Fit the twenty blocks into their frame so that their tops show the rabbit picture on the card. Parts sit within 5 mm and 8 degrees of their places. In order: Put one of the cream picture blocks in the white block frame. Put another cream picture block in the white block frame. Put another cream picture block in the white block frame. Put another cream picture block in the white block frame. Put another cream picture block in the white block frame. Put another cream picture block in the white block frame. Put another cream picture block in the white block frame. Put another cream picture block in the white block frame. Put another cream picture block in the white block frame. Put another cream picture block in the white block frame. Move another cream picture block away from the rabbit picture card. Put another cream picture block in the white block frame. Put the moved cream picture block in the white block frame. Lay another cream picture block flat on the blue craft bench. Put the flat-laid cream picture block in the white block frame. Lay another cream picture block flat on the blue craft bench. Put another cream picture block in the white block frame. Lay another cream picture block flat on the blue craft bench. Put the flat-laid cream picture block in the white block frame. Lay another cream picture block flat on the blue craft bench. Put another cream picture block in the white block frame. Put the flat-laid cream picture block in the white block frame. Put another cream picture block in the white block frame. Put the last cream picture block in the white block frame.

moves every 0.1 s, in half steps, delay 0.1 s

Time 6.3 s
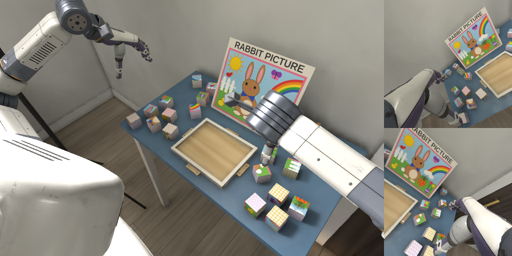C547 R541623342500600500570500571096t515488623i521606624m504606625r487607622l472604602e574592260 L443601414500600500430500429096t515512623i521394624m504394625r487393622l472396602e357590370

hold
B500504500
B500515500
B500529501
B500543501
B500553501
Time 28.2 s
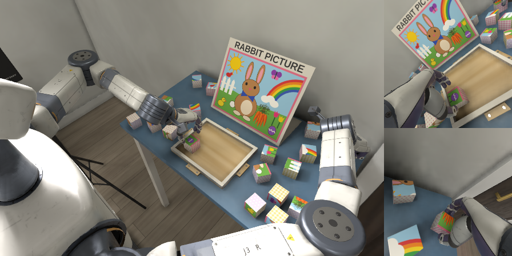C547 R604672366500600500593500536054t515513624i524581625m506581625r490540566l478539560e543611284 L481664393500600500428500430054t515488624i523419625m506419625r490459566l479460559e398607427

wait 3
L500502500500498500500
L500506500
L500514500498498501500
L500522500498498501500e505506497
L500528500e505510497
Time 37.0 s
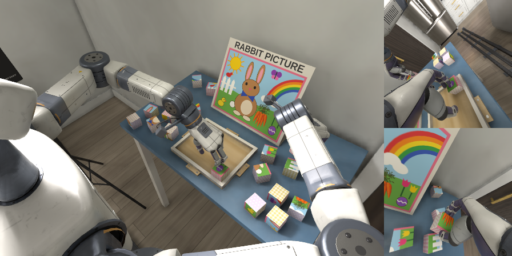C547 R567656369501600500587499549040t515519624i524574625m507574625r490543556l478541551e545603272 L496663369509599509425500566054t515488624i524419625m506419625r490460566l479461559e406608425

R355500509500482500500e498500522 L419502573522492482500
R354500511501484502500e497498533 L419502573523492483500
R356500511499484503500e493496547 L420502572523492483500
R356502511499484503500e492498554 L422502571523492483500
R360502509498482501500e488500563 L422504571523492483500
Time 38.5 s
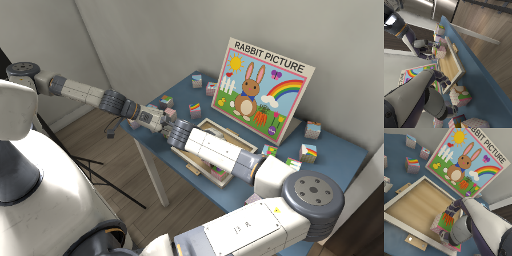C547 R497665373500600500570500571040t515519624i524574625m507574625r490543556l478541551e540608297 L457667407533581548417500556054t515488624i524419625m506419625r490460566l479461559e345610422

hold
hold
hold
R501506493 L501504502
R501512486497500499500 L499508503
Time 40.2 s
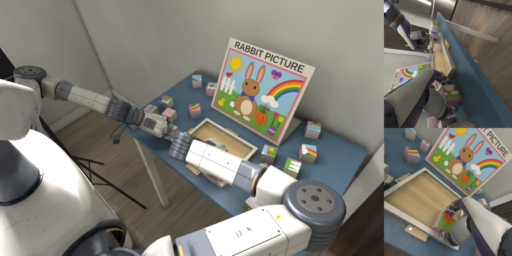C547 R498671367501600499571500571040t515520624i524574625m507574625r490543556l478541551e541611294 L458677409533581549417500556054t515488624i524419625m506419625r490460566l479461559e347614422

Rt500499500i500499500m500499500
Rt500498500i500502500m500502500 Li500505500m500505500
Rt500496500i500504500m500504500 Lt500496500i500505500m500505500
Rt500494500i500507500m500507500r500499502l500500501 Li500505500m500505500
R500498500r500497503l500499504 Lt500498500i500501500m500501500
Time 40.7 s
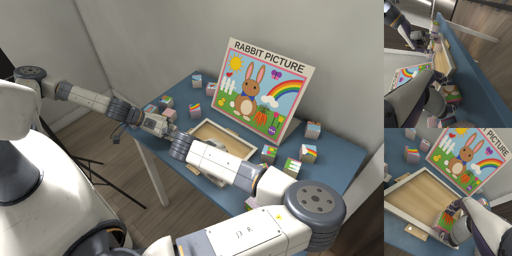C547 R498671367501600499571500571046t516516624i524577625m507578625r490543556l478541551e541611294 L458677409533581549417500556043t515483624i524425625m506425625r490460566l479461559e347614422

Rt500497500i500503500m500503500r500499505l500499503 Lt501489499i499503500m500503499r500500498l500500499
Rr500499503l501498505 Lt501481497i499506499m500506498r500500497l500500497
Rm500499500r500500502l501500503 Lt501480496i499509498m500508497l501500497
Rr500500502l500501503 Lt501480496i499512498m500511497r500500497
Rr500500502l500500502 Lm499512497r500500497l501499498
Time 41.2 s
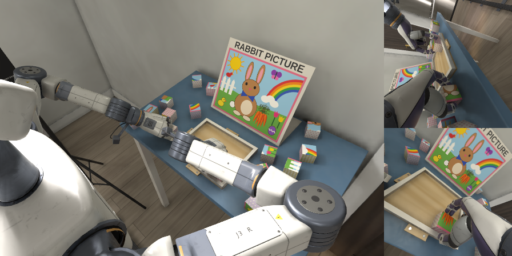C547 R498671367501600499571500571055t515512624i524582625m507581625r490541561l478540557e541611294 L458677409533581549417500556040t515480624i524426625m507425625r490460563l479461556e347614422

Rr500500502 Ll500500498
R500496500r500500502 L500496500t502480495m499511497r500500497l500500498
R500492500r500500502l501500501e502488499 L500490500498498501500l500500498
R500482500r500500502l501500501 L505470497493492504500m500510497r500499497l500499498
R500470500r500500502 L515448490485484510500
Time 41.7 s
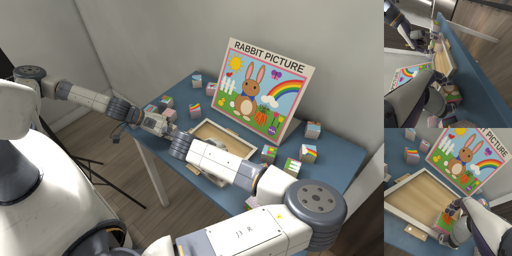C547 R498670367501600499571500571054t515512624i524582625m507581625r490541564l479540559e541610294 L458675409533581549417500555040t515481624i524426626m506426625r490460559l479460553e347613422

R504466500500498500500 L529428482470470516500
R514470501r500499501 L544418472453454523500t501479495r500499498l500499499e579462529
R532482506501494502500 L554426465436442525500e594462527
R558492510501490502500 L561444461425434521500e593474521
R583498512500486500500 L558468460419430514500
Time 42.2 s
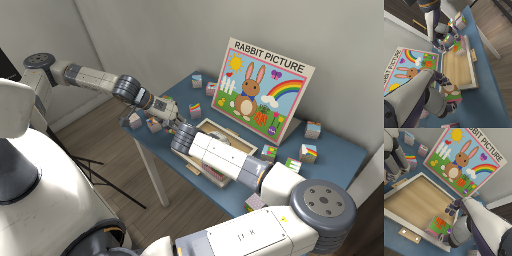C547 R502664368501600499569500573054t515512624i524582625m507581625r490540566l479539560e542606291 L466659402506598521403501524040t515481624i524426626m506426625r490458557l478459552e361606427

R604498517500482500500e516488433 L555486462420430502500r500499499l500499499
R615500521501480502500 L548498463421430492500
R621500520503478501500 L547504464424432484500
R621500520503478501500 L544508463429434477500
R619500519502480499500 L539512463435438471500
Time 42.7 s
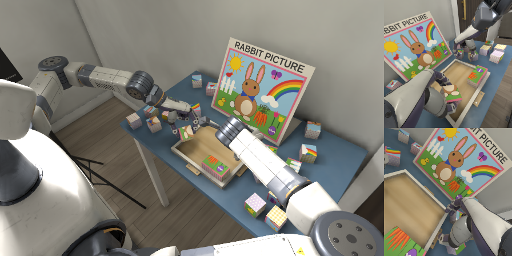C547 R531663373500600499554501584054t515512624i524582625m507581625r490540566l479539560e545604274 L480657389519588456408500460040t515481624i524426626m506426625r490458556l478458551e370613428

R604500517500484500500e502494483 L533522464444444466500
R579502512500486500500 L526534468455452467500
R550504510503490501500 L518544475467464472500
R528508506 L511550483479476482500
R513510502 L505544493491488491500
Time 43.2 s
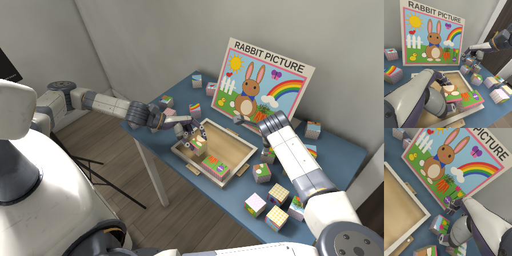C547 R548664376499600500545500589054t515512624i524582625m507581625r490540566l479539560e545604272 L488663382554561443427500431040t515481624i524426626m506426625r490458556l478458551e367632424

R504510500 L504530498
L500516500
L500506500
hold
hold
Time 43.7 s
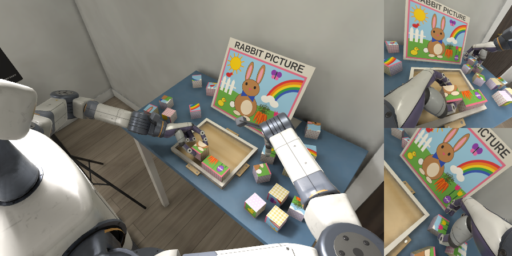C547 R549665376500600500545500589054t515512624i524582625m507581625r490540566l479539560e545605272 L488668381558559443430500429040t515481624i524426626m506426625r490458556l478458551e365639420

R500504500 L499504494
R498508501499500498500 L500510487501498502500
R498516501 L500516482
R498522501 L500518482499500503500
R500528500 L501518484499500503500e507508496
R500528500 L501514488
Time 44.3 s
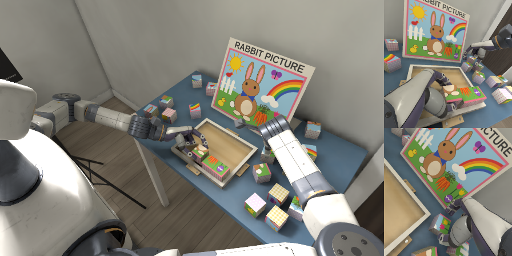C547 R549669376500600500545500589054t515512624i524582625m507581625r490540566l479539560e545607272 L488671378557560444430499428040t515481624i524426626m506426625r490458556l478458551e367643419

R499522498 L500510491
R499512498 L500508491
R500504500
hold
hold
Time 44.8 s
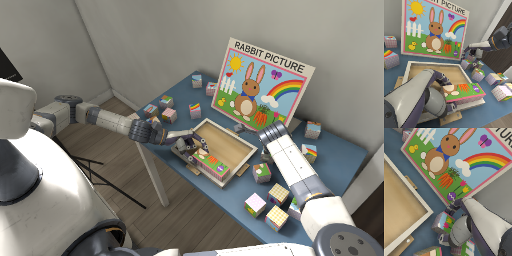C547 R549673376500600500545500589054t515512624i524582625m507581625r490540566l479539560e545608273 L488673376557560444430499428040t515481624i524426626m506426625r490458556l478458551e367644418

hold
Rt500505500i500490500m500495500 Lt500490498i500506499m500505499
Lt500501500i500501500m500501500
Rt500505500i500495500m500495500 Lt500502500i500498500m500498500
Rt499504500i500497500m500495500 Lt500504500i500496500m500496500
Rt500503500i499497500m500498500 Lt500506500i500493500m500493500r500501502l500501501
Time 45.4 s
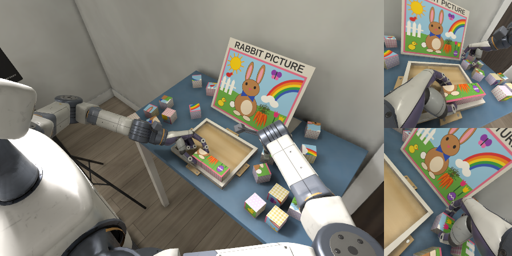C547 R549673376500600500545500589044t515516624i524574626m507575625r490540566l479539560e545608273 L488673376557560444430499428045t515483624i524424626m506423625r490458556l478458551e367644418

Rt500510499i499493499m500496499r500501498l500500498 Lr500502506l501503503
Rt502518497i499490498m499493498r500500497 Lt500503500i500497500m500497500r500501505l500502504
Rt502520496i499489497m499492497r500500497l501500497 Lr500501503l501502506
Rt502521495i499487497m499490497r500500497 Lm500501500r500500502
Rr500500497l501501498 Lr500500502l501500504
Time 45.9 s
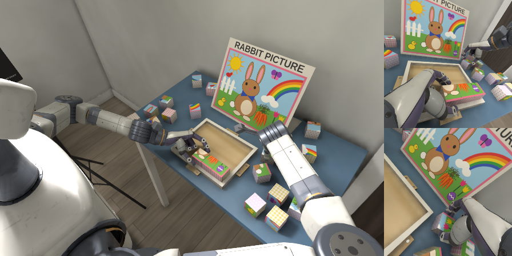C547 R549673376500600500545500589040t515518624i524572625m506573625r490540563l479540557e545608273 L488673376557560444430499428055t515488624i524418626m506418625r490460561l479461557e367644418

Rt502521496r500500497l500500498 Lr500500502l500500502
Rr500500497l500500498 Lr500500502l500500502
R500496500 L500496500r500500502
R500492500r500501497l500501498 L500488500r500500502
R497480499500502500500 L498474501r500500502
R493466499500508500500 L499456503
